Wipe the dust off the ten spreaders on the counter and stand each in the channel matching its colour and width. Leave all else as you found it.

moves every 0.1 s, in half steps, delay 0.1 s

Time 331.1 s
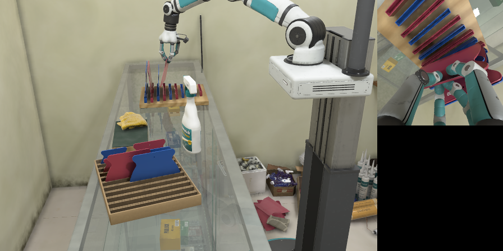C523 R470618745487599503401488492001t500493646i525497647m505509644r494506644l467487649e550529676

hold
R502496494
hold
hold
R509506492506492502500
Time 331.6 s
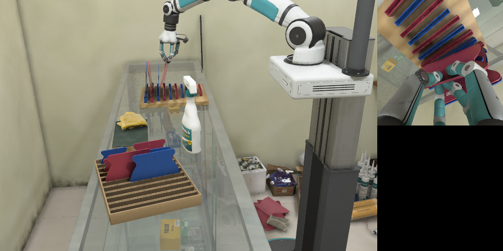C523 R469618744487599503401488492001t500493646i525497647m505509644r494506644l467487649e550529676

R512514487512486502500
R516514484514482502500
R514514483514484502500
R509518490508490501500
R501522496
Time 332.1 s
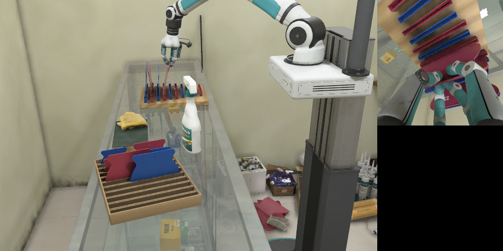C523 R472623742485598511403488478001t500493646i525497647m505509644r494506644l467487649e552522672

R496526499
R492524498
R482518496500498500500
R472516495498496499500
R473520493496496499500
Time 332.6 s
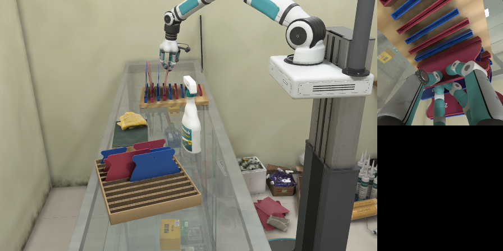C523 R468629742486598510403488477001t500493646i525496647m505508644r494506644l467487649e548528674

R482518496
R494508498497498501500
hold
hold
hold
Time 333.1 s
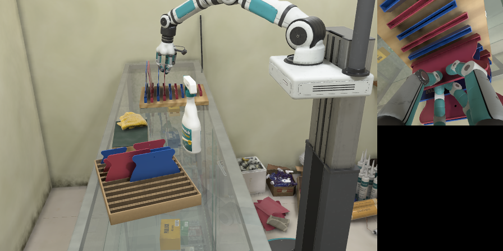C523 R465631741486599508404488476001t500493646i525496647m505508644r494506644l468487649e547532675

Rt500495500i506498499m505505502r497504500l491497500
Rt500492500r496505501l492497500
Rt500492500m504504502r496505500l492498500
Rt500492500i507498499r496505500l492498499
Rt500498501i508496501r498504501l496500499
R503496497t500501501i508494501r500502502l499502499
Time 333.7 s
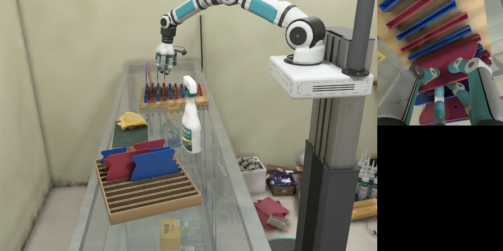C523 R465632741486599508404488476017t500483646i533494645m509513646r489512644l457484648e547532675

Ri509494501
Rt500502500r502499501l501502499
Ri504497500
hold
hold
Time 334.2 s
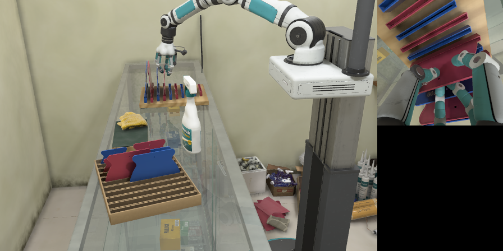C523 R465632741486599508404488476015t500486647i543486647m509513646r490513646l458486647e547532675

hold
hold
R503496497
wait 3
R503494499499516502500
R505486497497528503500
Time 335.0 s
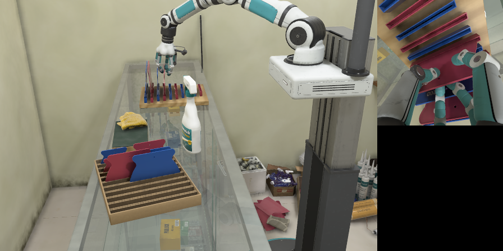C523 R465632741486599508404488477015t500486647i543486647m509513646r490513646l458486647e547532675

R504458493497522501500
R504434480499506497500
R500438435499486491500
R498462388497468482500
R495480362496460478500
